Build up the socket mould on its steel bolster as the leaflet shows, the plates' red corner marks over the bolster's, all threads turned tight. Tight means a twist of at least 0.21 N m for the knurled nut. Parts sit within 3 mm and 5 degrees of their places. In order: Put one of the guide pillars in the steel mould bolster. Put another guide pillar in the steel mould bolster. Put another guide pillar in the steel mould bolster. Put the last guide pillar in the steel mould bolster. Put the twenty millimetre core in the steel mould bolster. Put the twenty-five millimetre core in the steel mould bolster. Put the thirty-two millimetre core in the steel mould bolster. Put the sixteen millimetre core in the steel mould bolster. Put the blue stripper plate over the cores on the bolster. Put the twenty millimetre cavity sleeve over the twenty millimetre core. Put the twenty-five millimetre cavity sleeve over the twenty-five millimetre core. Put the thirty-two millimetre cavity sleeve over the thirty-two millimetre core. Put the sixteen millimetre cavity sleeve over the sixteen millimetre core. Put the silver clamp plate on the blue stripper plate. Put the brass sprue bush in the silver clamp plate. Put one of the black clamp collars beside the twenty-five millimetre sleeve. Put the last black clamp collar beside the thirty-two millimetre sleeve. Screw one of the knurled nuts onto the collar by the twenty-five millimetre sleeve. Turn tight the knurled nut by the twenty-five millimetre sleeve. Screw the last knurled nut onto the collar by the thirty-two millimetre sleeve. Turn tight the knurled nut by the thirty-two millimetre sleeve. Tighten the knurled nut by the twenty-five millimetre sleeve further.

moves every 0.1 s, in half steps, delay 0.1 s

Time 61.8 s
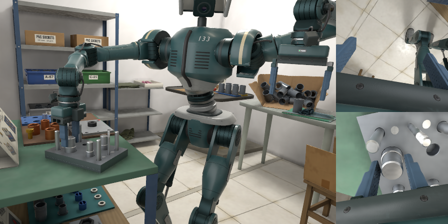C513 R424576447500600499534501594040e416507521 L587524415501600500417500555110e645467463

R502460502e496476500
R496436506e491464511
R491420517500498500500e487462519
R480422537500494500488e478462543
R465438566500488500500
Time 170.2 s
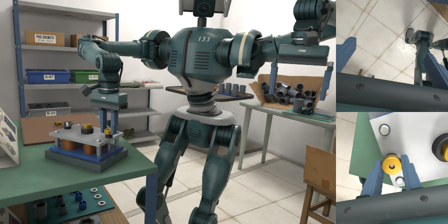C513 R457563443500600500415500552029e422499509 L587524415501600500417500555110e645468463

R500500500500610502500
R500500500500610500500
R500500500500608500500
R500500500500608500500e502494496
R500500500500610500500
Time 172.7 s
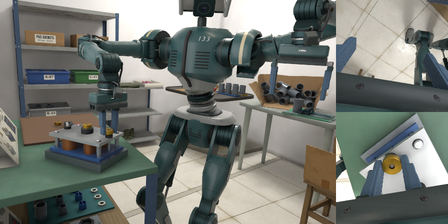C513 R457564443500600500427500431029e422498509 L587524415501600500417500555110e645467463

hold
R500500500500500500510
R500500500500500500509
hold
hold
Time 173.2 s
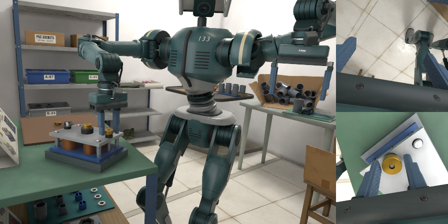C513 R457564443500600500427500431038e422499509 L587524415501600500417500555110e645467463

R498488502500498500500
R496468504500494500500
R481458521500472500504
R457464550500440500500
R438478569500418500500
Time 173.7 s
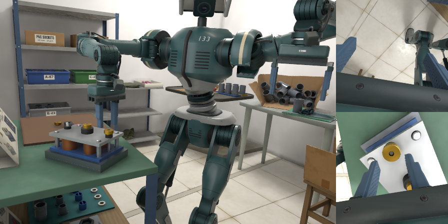C513 R454557447500600500439500421042e420496512 L587524415501600501417500555110e645467463

R428490578500406500500
R428498582500402500500
R428502582500400500500
R426508582502400500500
R426512582502402500500
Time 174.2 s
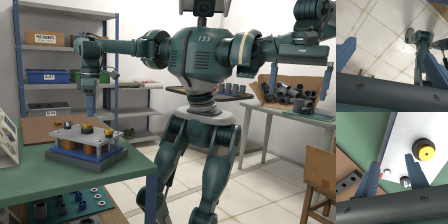C513 R434555469500600499525499403042e409495537 L587524415501600501417500555110e645467463

R428512580500402500500e491496595
R428512580500402500500
R428514580500400502500
R428518580500402502500
R428520580502402500500
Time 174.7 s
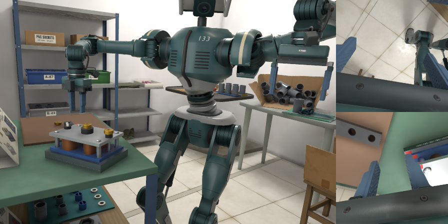C513 R414559491500600499593500463042e407496564 L587524415501600500417500555110e645467463

R428522580502402500500
R430524580500402500500
R430526580500402500500
R430528578500404502500
R430532578500404502500
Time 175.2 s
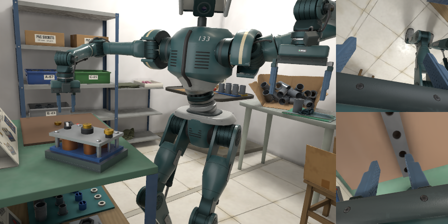C513 R395566514500600499586500551042e412498584 L587524415501600500417500555110e645467463

R434538574500408500500
R438544569500414500500
R453546553500434500500
R474542531500462500500
R489530513500482502500
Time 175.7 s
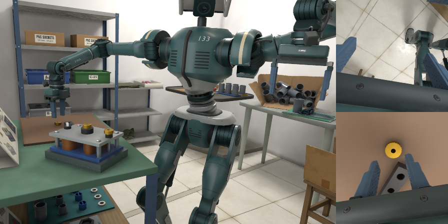C513 R379577531500600499529501596042e416498593 L587524415501600500417500555110e645467463

hold
R500502500
hold
R500500500
R500508500
R500520500502500498500
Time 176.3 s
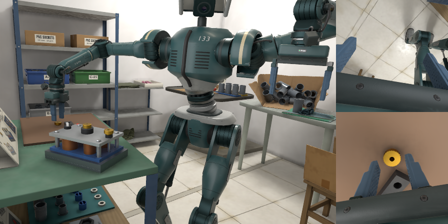C513 R378580532499600499525501597042e415499592 L587524415501600500417500555110e645467463

R500526500
R500524500
R500518498500500500460
R500510500500500500460
R500502500500500500462
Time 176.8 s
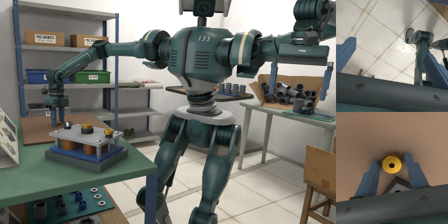C513 R378586532500600500525500597038e414500590 L587524415501600500417500555110e645467463

hold
hold
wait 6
R503476490500494500500
R511454477500488500500
R524450459500478500500
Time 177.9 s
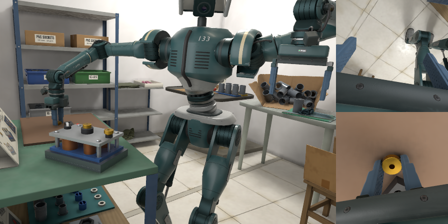C513 R378586532501600500524500597029e414500590 L587524415501600500417500555110e645467463

R533454440500468500500
R536458432500462500500e484494469
R536462432500460500500e482492463
R536466432500462500500e484492459
R539468434500462500500
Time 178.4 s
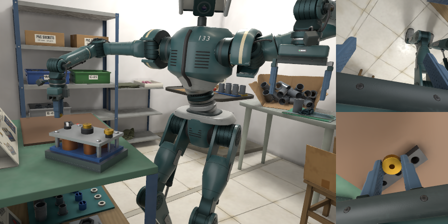C513 R386572517500600500497500600029e412498584 L587524415501600500417500555110e645467463

R538470432500462500500
R536472432500462500500
R536474432500462500500
R536476432500462498500
R537476434500462498500
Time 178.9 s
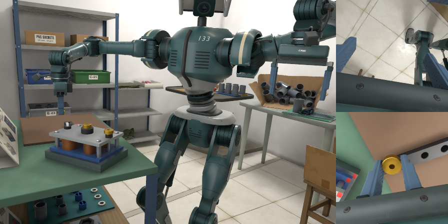C513 R397563497499600500457500590029e408497570 L587524415501600500417500555110e645467463

R538478432500462500500
R538478432500462500500e499488436
R536480432498462500500e501488438
R536482432498462500500e504488434
R537486434500462500500e507496436
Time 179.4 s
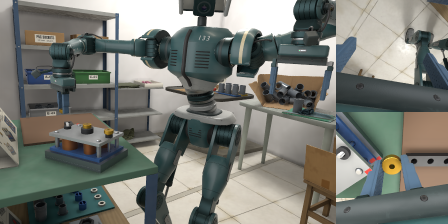C513 R407558480500600500430500572029e407495553 L587524415501600500417500555110e645467463

R537490436500464500500e510496431
R533498440500466500500
R524508455498474500500
R516516471498484500500
R507514488
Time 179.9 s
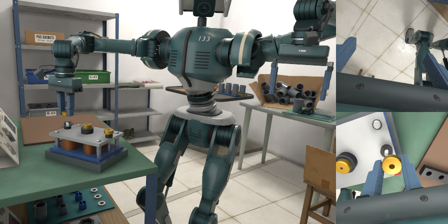C513 R417556462500600500409500542029e409494536 L587524415501600500417500555110e645467463

R502510496500498500500
hold
hold
hold
R500510502
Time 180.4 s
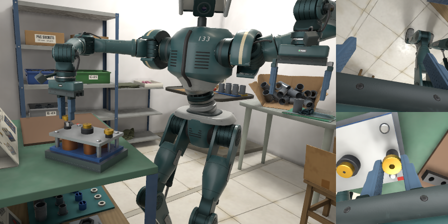C513 R417558460500600500408500539029e410495534 L587524415501600500417500555110e645467463

R500520504502500502500
R500520504
R500516500500508500500
R500510500500544500500
R500504500500582500500
